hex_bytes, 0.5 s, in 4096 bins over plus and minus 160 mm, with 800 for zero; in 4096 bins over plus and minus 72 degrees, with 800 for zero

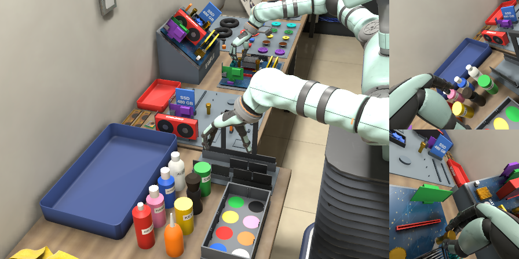R 157 778 1575, 2 100 1, -96 2 -27, 12, tips 12 27 104, 20 50 105, 6 52 105. L 56 607 771, 6 100 -2, 94 -6 -33, 81, tips 13 10 103, 18 -89 104, 3 -90 105. Base. Camera 841, -2 58 81, 100 4 0

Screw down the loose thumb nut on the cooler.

7F481480B7FA80CE2AFFF80682C7F07F37DC7F47FC7D77F17FE7FC803800800800000800800800800800800800800800800800801
